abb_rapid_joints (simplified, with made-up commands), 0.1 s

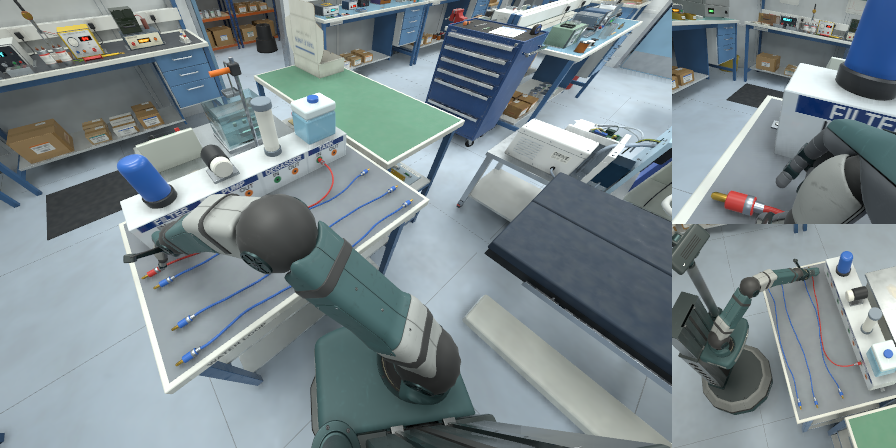R joints -60 41 86 5 45, 394 636 44, -22 47 -86, 90 43 1, 17, tips 15 25 125, 15 69 125, 7 43 74. Torso joints 537. Base. Camera 14 164 632, 61 -7 -79, -12 -99 0
MoveAbsJ [-59.5,41.3,86.3,5.2,44.7], v10, fine, tool0;
g_MoveTo 16.8;
Set_thumb [14.9,24.5,124.5];
Set_index [15.3,69.2,125.3];
Set_middle [6.6,43.4,73.9];
Set_torso [537.0];
Set_base [0.0,0.0,0.0];

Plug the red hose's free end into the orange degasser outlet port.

MoveAbsJ [-60.3,43.0,84.6,5.3,44.9], v80, fine, tool0;
g_MoveTo 16.7;
Set_thumb [14.7,24.6,124.5];
Set_index [15.4,69.6,125.2];
Set_middle [6.6,43.5,74.1];
Set_base [0.1,0.0,0.0];
